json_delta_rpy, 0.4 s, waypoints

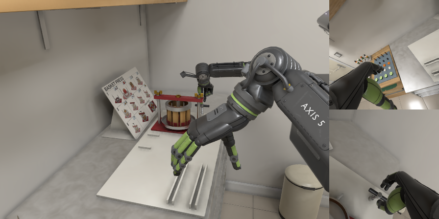R 379 -650 112, 0 0 -100, -21 -98 0, 34, tips 15 23 124, 24 71 125, 6 71 125, -10 40 66, -22 39 60. L 405 246 318, 0 -1 -100, -100 -1 0, 96, tips 15 12 123, 21 -106 124, 4 -106 125, -13 -107 122, -28 -104 102. Base. Camera 436 693 626, 10 -92 -39, -99 -10 -4

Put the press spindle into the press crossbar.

{"right": {"position": {"x": -0.4, "y": -0.6, "z": -21.8}, "grip": 0.19, "thumb": {"thumb_x": 0.1, "thumb_y": 8.2, "thumb_z": 0.1}, "index": {"index_x": 0.0, "index_y": -8.7, "index_z": 0.1}, "middle": {"middle_x": 0.0, "middle_y": -8.7, "middle_z": 0.1}, "ring": {"ring_x": -0.1, "ring_y": 0.1, "ring_z": 0.6}, "little": {"little_x": 0.2, "little_y": 0.0, "little_z": 0.0}}, "left": {"position": {"x": 0.3, "y": -0.2, "z": -0.2}}, "base": {"forward": 0.0, "left": 0.1, "turn_left": 0.0}}
